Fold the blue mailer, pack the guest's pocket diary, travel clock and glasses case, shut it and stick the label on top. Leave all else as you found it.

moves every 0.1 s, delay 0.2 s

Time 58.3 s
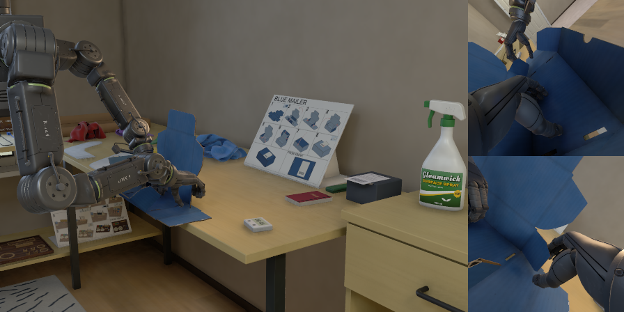C511 R467604613519591536568461562041t512513605i518567605m503566605r490566602l477568592e398573521 L437610654501600500437501578060t512498604i517426605m503426605r490424602l477424591e381511692

R478494525495502499500i500498500e487506523
R487492532494502499500e506506524 L498509501501500501500i500499500
R496493536495501498500e520505525
R503496536495501498500e530504525
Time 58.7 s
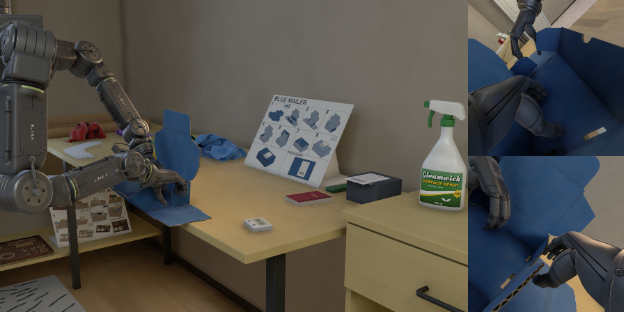C511 R457602618523592531568462562040t512513605i518565605m503566605r490566602l477568592e391575528 L437610654501600500437501578060t512498604i517425605m503425605r490424602l477424591e381511692

R508500534496501499500e533502524
R511504530496501499500e533500522
R510505521i500501500e526499516
R507504511e515499508
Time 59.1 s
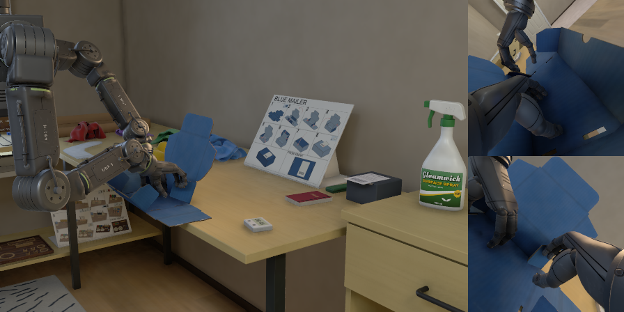C511 R458601630525594525569465563039t512513605i518564605m503566605r490566602l477568592e401576537 L437610654501600500437501578060t512498604i517425605m503425605r490424602l477424591e381511692

R501495501i500502500e507499500
R495481493e503499492
R491469485502499500500i500502500
R490463476502496500500i500502500
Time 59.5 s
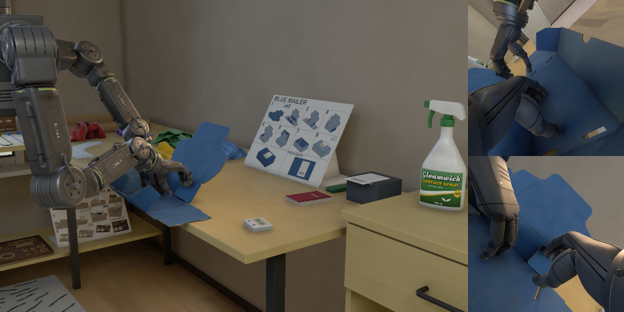C511 R459600634526594524569465564040t512513605i518564605m503566605r490566602l477568592e405576538 L437610654501600500438501578060t512498604i517425605m503425605r490424602l477424591e381511692

R491467462503492499500
R494476446503486497500i500501500
R495489436504483495500i500499500
R494501433505483494500i500499500
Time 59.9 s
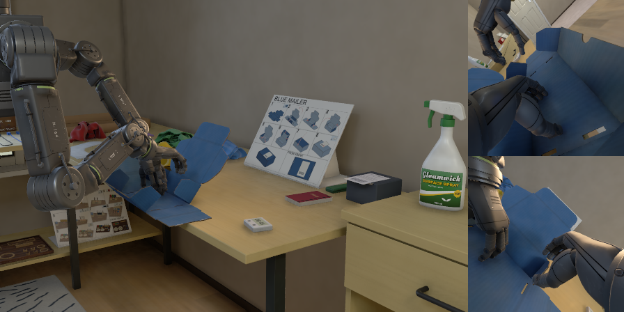C511 R456588624525593528565463567041t512513605i518566605m503566605r490566602l477568592e408572523 L437610654501600500438501578060t513498604i517425605m503425605r490424602l477424591e381511692

R493516438507486494500
R491531445509491493500
R490542454510495493500
R491549461511498493500
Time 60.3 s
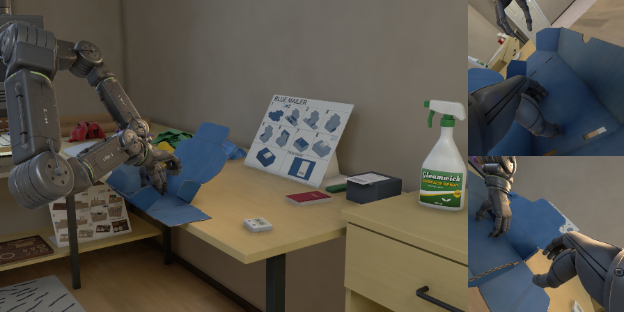C511 R455589601525589539548454574040t512513605i518566605m503566605r490566602l477568592e407557495 L437610654501600500437501578060t512498604i517425605m503425605r490424602l477424591e380511692

R493550471510500493500
R497549483508502494500
R503540497506502496500
R513527507504502497500
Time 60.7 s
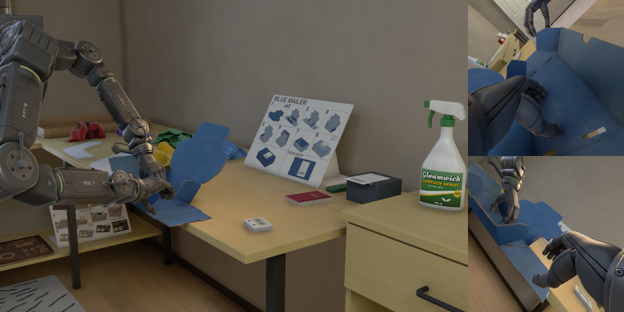C511 R453603589530581550542441569040t512513605i518566605m503566605r490566602l477568592e395556492 L437610654501600500437501578060t512498604i517425605m503425605r490424602l477424591e381511692

R520512513
R524500516500499500500
R520485515497496502500
R511469512495492503500
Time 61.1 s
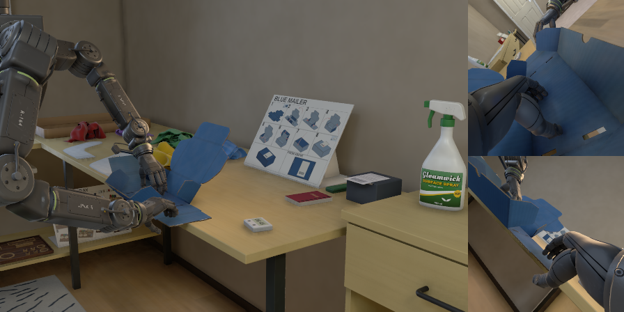C511 R457613591535576555541435564040t512513605i518566605m503566605r490566602l477568592e394563500 L437610654501600500437501578060t512498604i517425605m503425605r490424602l477424591e381511692

R501458512493487504500
R494455516490482505500
R489457522488478505500t500503500
R486461526486477505500
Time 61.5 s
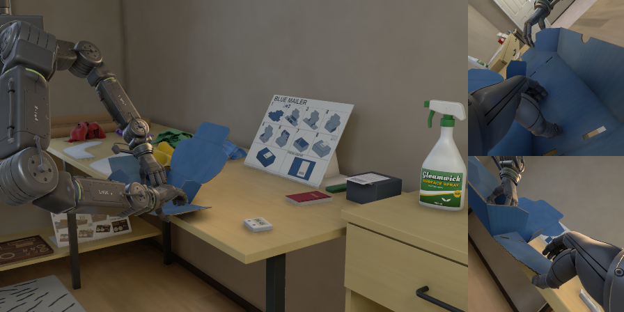C511 R460602596526581553535441573043t513510605i518566605m503566605r490566602l477568592e414553493 L437610654501600500437501578060t513498604i517425605m503425605r490424602l477424591e381511692

R488471520488482504500t499505499
R493484509492489503500
Rt499504499
hold
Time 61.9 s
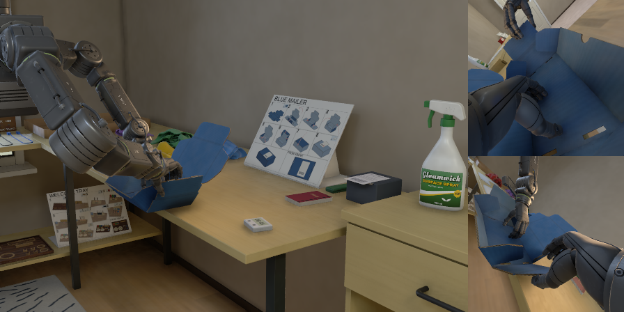C511 R455589604511589545518454587040t513513604i518566605m503566605r490566602l477568592e439536495 L437610654501600500437501578060t513498604i517425605m503425605r490424602l477424591e381511692

Rt501502500
R499501501500500500500
hold
hold
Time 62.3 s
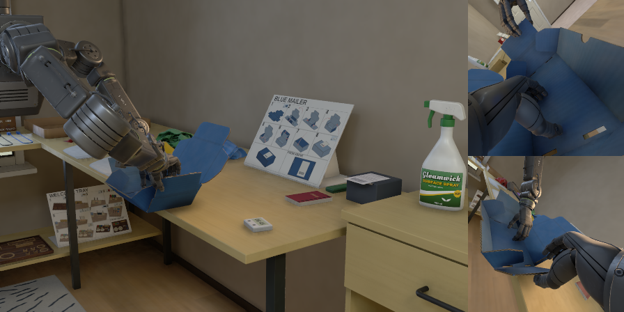C511 R455589603508590543516456588039t511514604i518566605m503566605r490566602l477568592e440535495 L437610654501600500437501578060t513498604i517425605m503425605r490424602l477424591e381511692

Rt502501501
Rt502500501
hold
R499500501
Rt502501500
R499501501
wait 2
R491491514496493500500t502500499e518490511
R484482526492487501500e532484523
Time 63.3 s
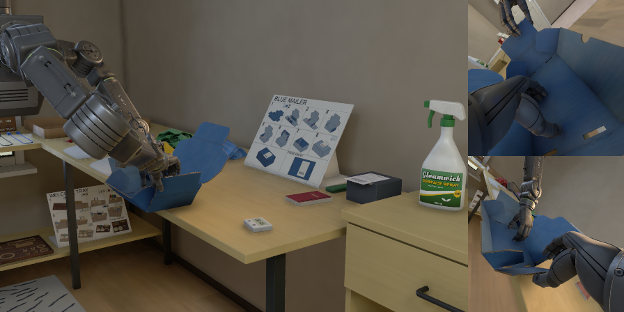C511 R455588604508590544516456588039t513513605i518566605m503566605r490566602l477568592e440535495 L437610654501600500437501578060t513498604i517425605m503425605r490424602l477424591e381511692

R478479535491485501500
R475482537495488501500
R474487537500493500500
R475492537505498500500
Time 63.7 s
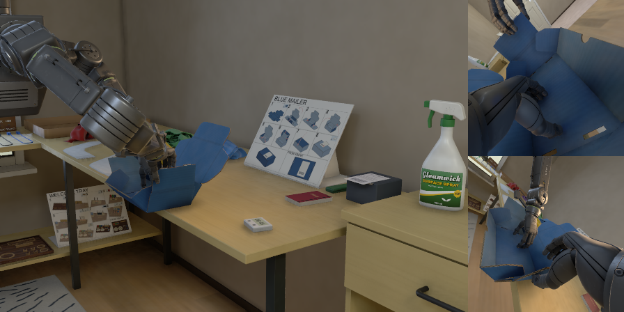C511 R449583612503593537504463593041t513512604i518566605m503566605r490566602l477568592e449533504 L437610654501600500437501578060t513498604i517425605m503425605r490424602l477424591e381511692

R477498534507500500500t500503500
R481503529507501500500
R488504519
R495502508
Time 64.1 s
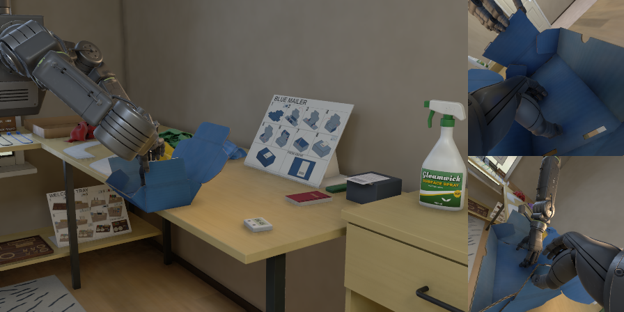C511 R440580625501591542501458591041t513512604i518566605m503566605r490566602l477568592e448543513 L437610654501600500437501578060t513498604i517425605m503425605r490424602l477424591e381511692

R504498493499500500500
R512494481496499500500t501504501
R519491471494499500500
R523489465493499501500
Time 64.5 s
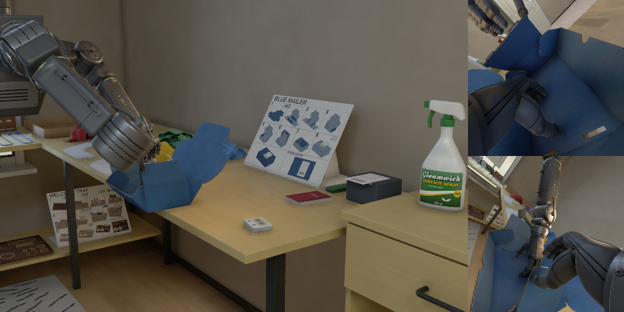C511 R439580626501590543501457590039t513513604i518566605m503566605r490566602l477568592e448542512 L437610654501600500437501578060t513498604i517425605m503425605r490424602l477424591e381511692

R524489462494501501500t501501500
R524489462496503500500t501500500
R522489465500505500500t500499500
R519490470503506500500t499498500
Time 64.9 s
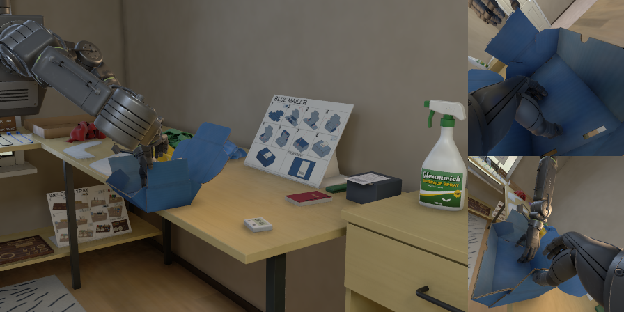C511 R447576614501593536501464593038t513515605i518566605m503566605r490566602l477568592e451527502 L437610654501600500437501578060t513498604i517425605m503425605r490424602l477424591e381511692

R512494481503505500500
hold
hold
hold
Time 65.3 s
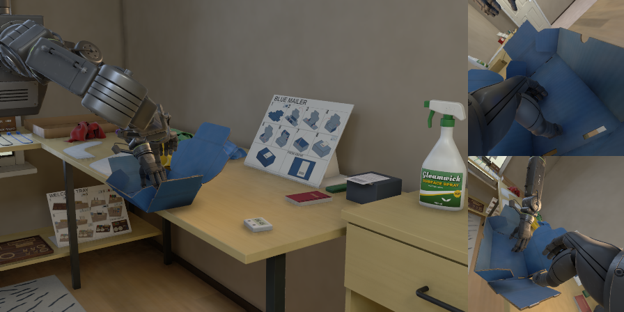C511 R454572604503592538507462592039t513514605i518566605m503566605r490566602l477568592e448520495 L437610654501600500437501578060t513498604i517425605m503425605r490424602l477424591e381511692

R496507506500507502500t500497500i500502500m500502500r500502500l500502500 L499502501m501499501
R494513512501515503500t500492500i500508500m500508500r500508500l500508500 L502496501t500499501r500499500l500498499
R492519517501524505500t500487500i500513500m500513500r500513500l500510499 L511494502t500501500i501498500m500498500r500498500
R491520519502528505500t500483499i500516500m500517500r500516500l500511497 L519494504t500502500m500498500l500497499
